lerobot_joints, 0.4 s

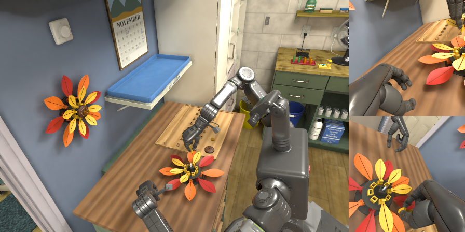R joints 141 33 -113 117 93 -46 38, 469 -26 119, 3 -5 -100, 68 73 -1, 0, tips 15 36 124, 16 56 126, 6 45 62, -10 42 56, -22 42 51. L joints 66 63 -39 100 102 -65 -6, 533 249 63, -8 -37 -93, -78 60 -17, 26, tips 15 -26 124, 24 -68 126, 6 -67 125, -10 -40 66, -21 -39 60. Torso joints 146. Base. Camera 145 752 920, 38 -73 -57, -90 -42 -6
{"right_j1.pos": 140.9, "right_j2.pos": 32.8, "right_j3.pos": -113.5, "right_j4.pos": 116.9, "right_j5.pos": 93.4, "right_j6.pos": -46.4, "right_j7.pos": 38.2, "right_grip.pos": 0, "right_thumb_x.pos": 14.9, "right_thumb_y.pos": 36.2, "right_thumb_z.pos": 123.9, "right_index_x.pos": 16.3, "right_index_y.pos": 55.6, "right_index_z.pos": 125.8, "right_middle_x.pos": 6.4, "right_middle_y.pos": 44.8, "right_middle_z.pos": 62.5, "right_ring_x.pos": -10.4, "right_ring_y.pos": 42.2, "right_ring_z.pos": 56.0, "right_little_x.pos": -21.9, "right_little_y.pos": 42.0, "right_little_z.pos": 50.9, "left_j1.pos": 66.2, "left_j2.pos": 62.8, "left_j3.pos": -39.2, "left_j4.pos": 99.8, "left_j5.pos": 102.3, "left_j6.pos": -65.5, "left_j7.pos": -6.3, "left_grip.pos": 27, "left_thumb_x.pos": 15.0, "left_thumb_y.pos": -26.1, "left_thumb_z.pos": 124.5, "left_index_x.pos": 23.5, "left_index_y.pos": -67.5, "left_index_z.pos": 125.7, "left_middle_x.pos": 6.2, "left_middle_y.pos": -67.4, "left_middle_z.pos": 125.1, "left_ring_x.pos": -9.7, "left_ring_y.pos": -40.0, "left_ring_z.pos": 66.3, "left_little_x.pos": -21.3, "left_little_y.pos": -39.1, "left_little_z.pos": 59.7, "t1.pos": 145.6, "forward.pos": 0.0, "left.pos": 0.0, "turn_left.pos": 0.0}

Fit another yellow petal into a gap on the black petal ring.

{"right_j1.pos": 140.4, "right_j2.pos": 22.8, "right_j3.pos": -114.9, "right_j4.pos": 116.2, "right_j5.pos": 84.7, "right_j6.pos": -45.3, "right_j7.pos": 56.1, "right_grip.pos": 0, "right_thumb_x.pos": 16.0, "right_thumb_y.pos": 47.8, "right_thumb_z.pos": 120.3, "right_index_x.pos": 18.2, "right_index_y.pos": 43.5, "right_index_z.pos": 121.6, "right_middle_x.pos": 6.4, "right_middle_y.pos": 44.7, "right_middle_z.pos": 62.3, "right_ring_x.pos": -10.5, "right_ring_y.pos": 42.1, "right_ring_z.pos": 55.8, "right_little_x.pos": -21.2, "right_little_y.pos": 41.1, "right_little_z.pos": 51.3, "left_j1.pos": 66.3, "left_j2.pos": 62.8, "left_j3.pos": -39.1, "left_j4.pos": 100.0, "left_j5.pos": 102.3, "left_j6.pos": -65.5, "left_j7.pos": -6.1, "left_grip.pos": 28, "left_thumb_x.pos": 15.2, "left_thumb_y.pos": -26.5, "left_thumb_z.pos": 124.1, "left_index_x.pos": 23.6, "left_index_y.pos": -67.6, "left_index_z.pos": 126.0, "left_middle_x.pos": 6.2, "left_middle_y.pos": -67.5, "left_middle_z.pos": 125.1, "left_ring_x.pos": -9.7, "left_ring_y.pos": -40.0, "left_ring_z.pos": 66.6, "left_little_x.pos": -21.0, "left_little_y.pos": -39.3, "left_little_z.pos": 59.8, "t1.pos": 144.9, "forward.pos": 0.1, "left.pos": 0.0, "turn_left.pos": 0.0}
